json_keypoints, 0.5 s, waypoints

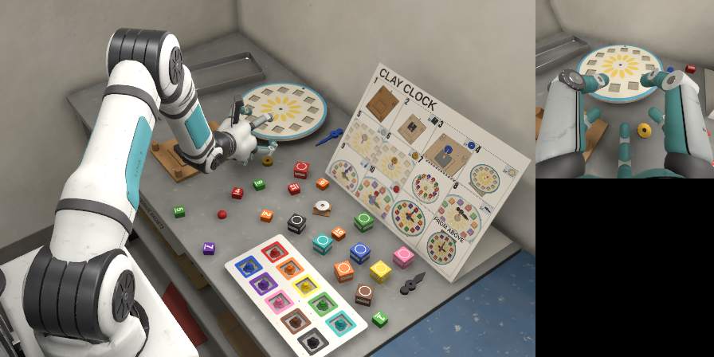R 638 477 859, 81 42 -42, -3 -68 -74, 83, tips 0 -50 146, 47 -15 146, 29 39 146, -29 40 146, -46 -15 146. Base. Camera 2 -549 1838, 40 61 -69, 82 -57 -3
{"arm": {"points": [541.5, 427.3, 909.5, 640.0, 512.0, 897.2, 636.8, 442.5, 821.6], "thumb": [0.0, -49.7, 146.5], "index": [46.7, -15.0, 146.1], "middle": [28.6, 39.3, 146.1], "ring": [-29.2, 40.3, 146.3], "little": [-46.3, -15.0, 146.2]}, "base": [0.0, 0.0, 0.000]}

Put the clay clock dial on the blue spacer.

{"arm": {"points": [529.5, 432.5, 891.2, 628.0, 515.9, 886.3, 630.6, 454.0, 813.8], "thumb": [0.0, -46.1, 146.4], "index": [44.1, -14.4, 146.3], "middle": [26.7, 37.2, 146.7], "ring": [-28.0, 37.6, 146.2], "little": [-43.7, -14.4, 146.4]}, "base": [0.0, 0.1, 0.000]}
